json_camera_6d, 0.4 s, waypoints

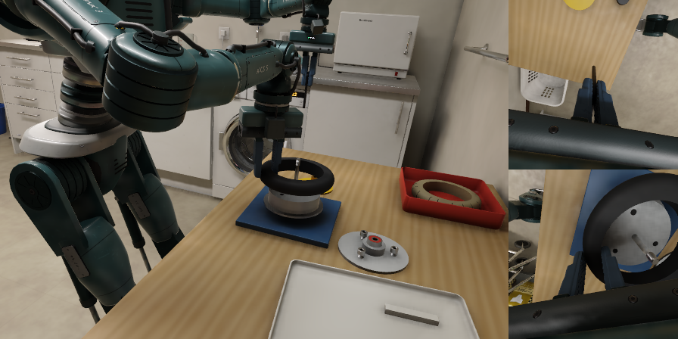R 23 2 695, -7 92 38, 98 -1 20, 22. L 139 -233 937, -7 92 37, -95 -17 24, 5. Base. Camera 371, 6 -92 -38
{"right": {"position": [0.023, 0.002, 0.695], "rotation": [-0.191, -0.383, 0.904, 0.979, -0.007, 0.204], "gripper": 0.022}, "left": {"position": [0.139, -0.233, 0.937], "rotation": [-0.289, 0.341, -0.895, -0.955, -0.170, 0.243], "gripper": 0.005}, "base": [0.000, 0.000, 0.000]}

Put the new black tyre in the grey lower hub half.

{"right": {"position": [0.024, 0.016, 0.701], "rotation": [-0.190, -0.386, 0.903, 0.979, -0.005, 0.204], "gripper": 0.000}, "left": {"position": [0.139, -0.233, 0.937], "rotation": [-0.289, 0.341, -0.895, -0.955, -0.170, 0.243], "gripper": 0.000}, "base": [0.000, 0.000, 0.000]}
